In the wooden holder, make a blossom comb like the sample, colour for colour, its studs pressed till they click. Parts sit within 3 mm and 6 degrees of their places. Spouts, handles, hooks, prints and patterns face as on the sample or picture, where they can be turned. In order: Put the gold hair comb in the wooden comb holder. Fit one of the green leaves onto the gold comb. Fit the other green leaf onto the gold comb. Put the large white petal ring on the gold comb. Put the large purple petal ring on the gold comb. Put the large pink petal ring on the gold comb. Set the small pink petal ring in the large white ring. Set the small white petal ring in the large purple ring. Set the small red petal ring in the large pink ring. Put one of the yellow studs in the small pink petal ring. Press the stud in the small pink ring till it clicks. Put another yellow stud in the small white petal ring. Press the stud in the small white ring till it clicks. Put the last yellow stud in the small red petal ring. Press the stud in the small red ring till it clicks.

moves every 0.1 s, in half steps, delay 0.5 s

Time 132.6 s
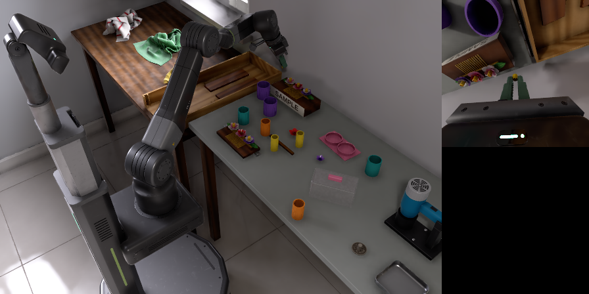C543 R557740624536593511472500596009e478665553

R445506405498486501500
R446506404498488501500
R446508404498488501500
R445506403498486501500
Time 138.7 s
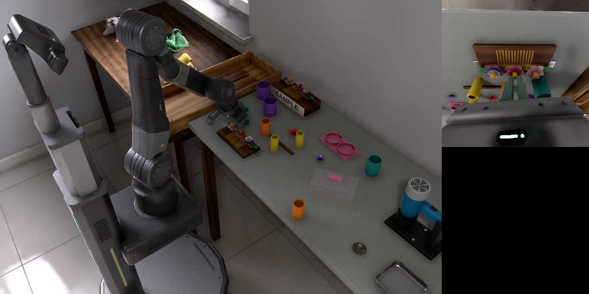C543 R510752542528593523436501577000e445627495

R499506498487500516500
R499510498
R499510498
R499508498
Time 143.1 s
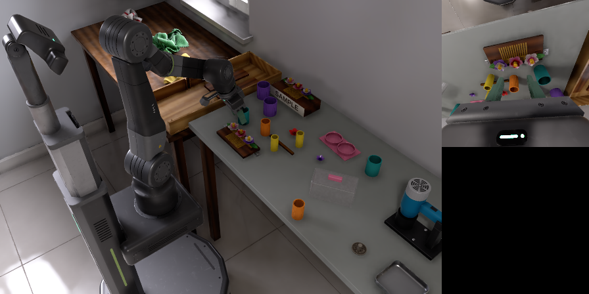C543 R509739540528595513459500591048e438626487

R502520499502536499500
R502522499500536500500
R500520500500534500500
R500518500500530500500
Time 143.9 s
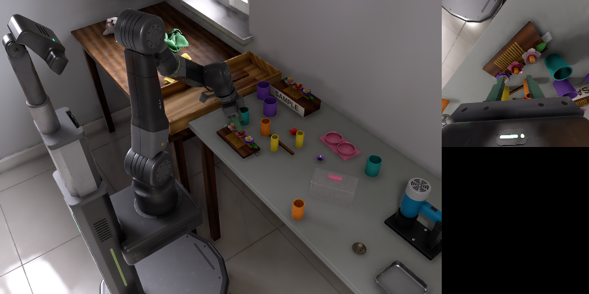C543 R509748540531595497510500600048e445627498

hold
R500506500
R500514500
R500522500
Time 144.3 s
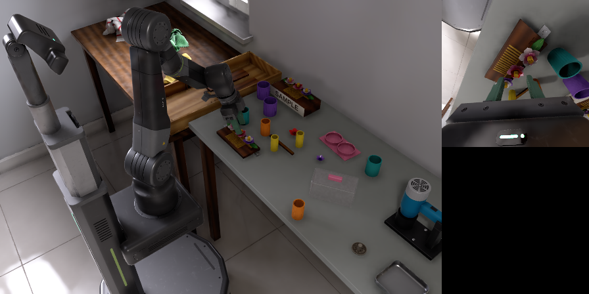C543 R509752540530595491527500596048e447628503

R499528498
R499524498
R500516497
R500508500
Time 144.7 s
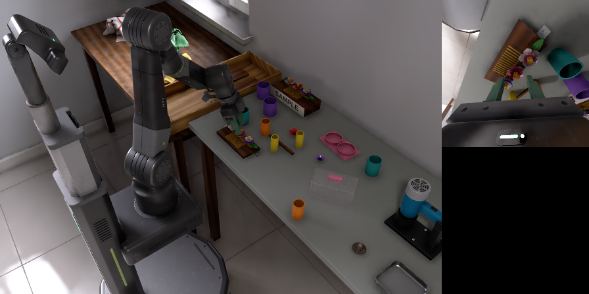C543 R510753541530595491527500596048e448629504

R500502500
hold
R499498498500500500491
hold
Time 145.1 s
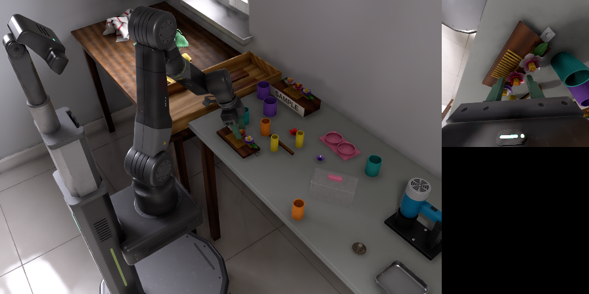C543 R510758541530595491527500596048e451630508

hold
hold
R500500497500500500497
hold
hold
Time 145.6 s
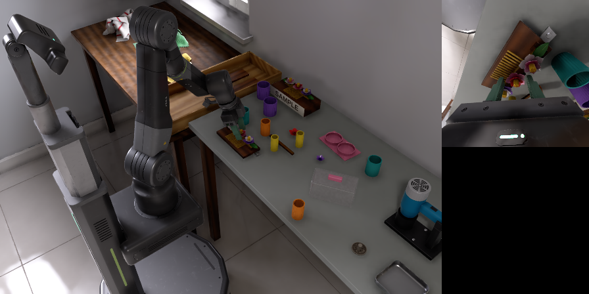C543 R510758541530595491527500596048e451630508

R500500500500506500500
R500500500500510500500
R500500500500510500500
R500500500500510500500
hold
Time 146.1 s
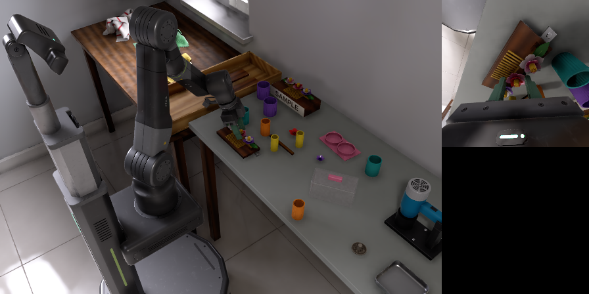C543 R510758540530595491527500596041e451630508

R499500498500502500507
hold
hold
hold
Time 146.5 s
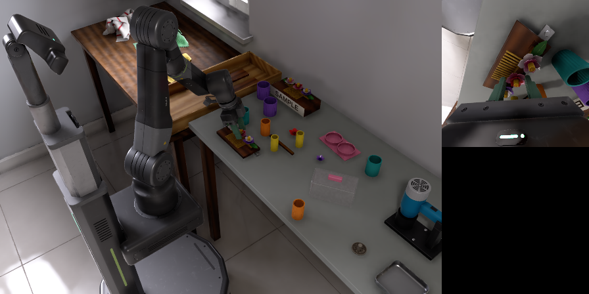C543 R510758541529595489534500594041e451630509

hold
hold
R500484500
R500468500500498500500
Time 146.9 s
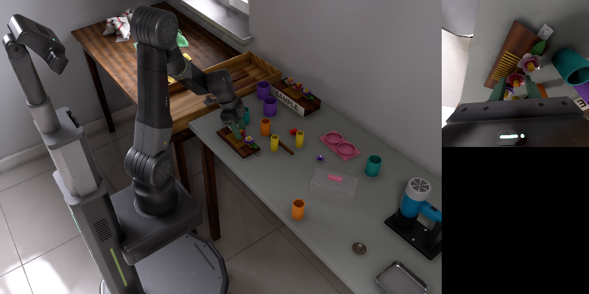C543 R510758541529595489535500594048e451630509

R502460496500488500500
R509460492500478500460
R518468487500470500460
R524478482500464500460
R526488478500462500500
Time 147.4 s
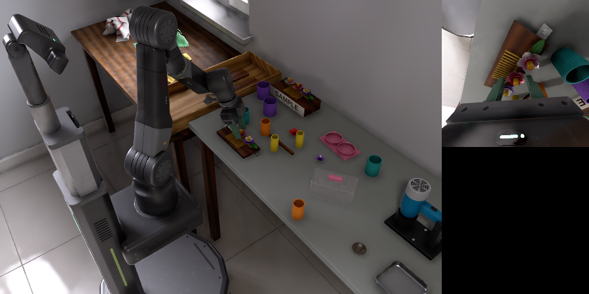C543 R510756541529595489535500594048e451630508

R528494477500462500465
R529496476500462500500
R529498476500462500500
R528502477500460500500
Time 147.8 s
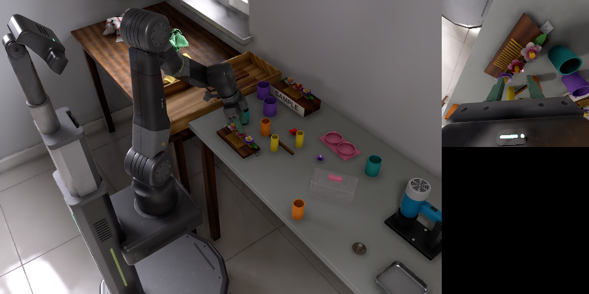C543 R512749539530595494517500598046e447628500

R528504477500460500500
R526508478499462498500
R525514480499462498500
R520518483500464500500
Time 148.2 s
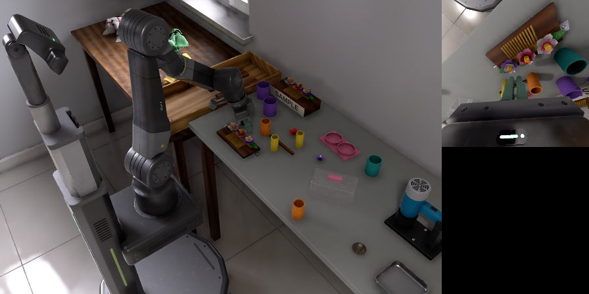C543 R519748533530595505485500599005e447627495

R517524486500468500500
R509536490500480500500
R506546492
R503540495
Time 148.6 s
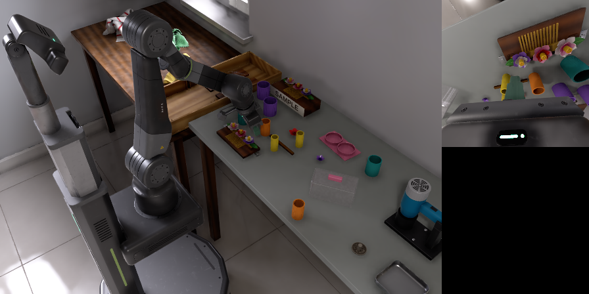C543 R525750529528595513457500590000e450628495

R500526497
R497510500
R498502501
hold
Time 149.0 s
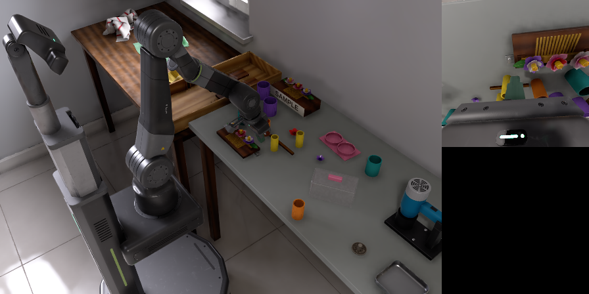C543 R528757526525595518444500583000e458629498

hold
R496498498
R492498496
R492500496
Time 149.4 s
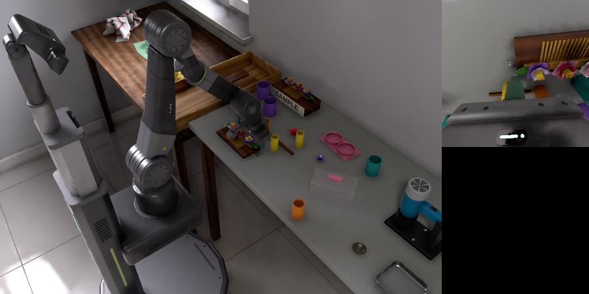C543 R528761526525595517444500583000e461630500

R495500497
R495500497
hold
R496498498
R497498497
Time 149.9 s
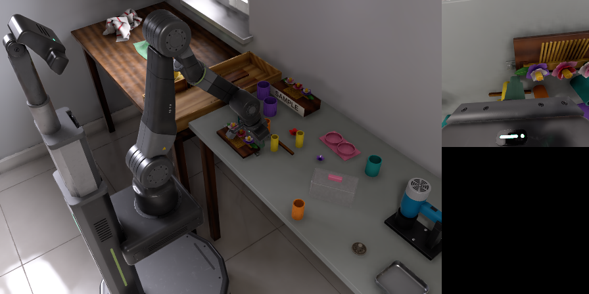C543 R527761526525595517444500583000e460630499

hold
hold
hold
R501488502
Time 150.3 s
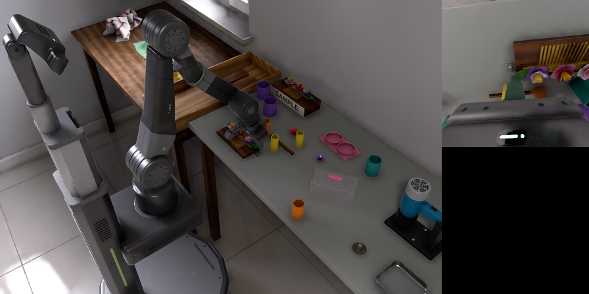C543 R526761525525595517444500583000e460630499

R503472503
R499446506
R491428508500500500540
R470422520500500500540
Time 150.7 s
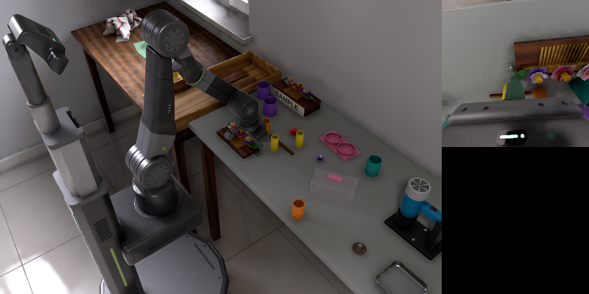C543 R526761525525595517444500583000e459630499

R452428532500500500540
R441444541500500500540
R441464541500500500540
R453480534500500500528
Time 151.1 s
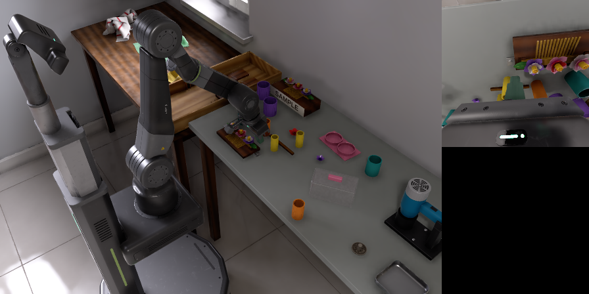C543 R526753526525595517444500583000e455629496

R470488520
R486494509
R495498504
hold
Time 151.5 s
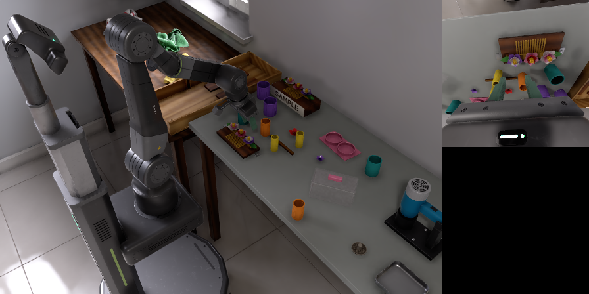C543 R516739533526595517444500583052e440626487

hold
hold
hold
hold
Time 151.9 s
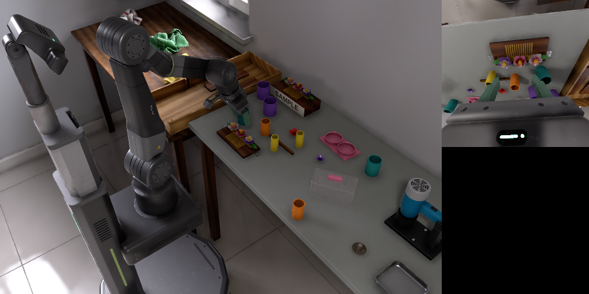C543 R510736537526595517444500583069e436625483

hold
hold
hold
hold
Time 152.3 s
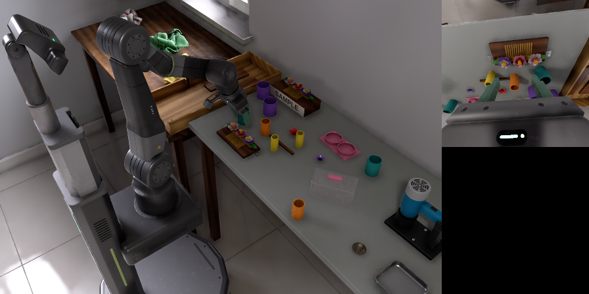C543 R510737537526595517444500583069e436625483

hold
hold
hold
hold
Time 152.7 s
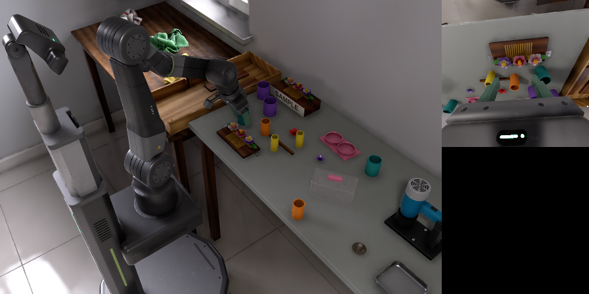C543 R510737537526595517444500583069e436625483

done
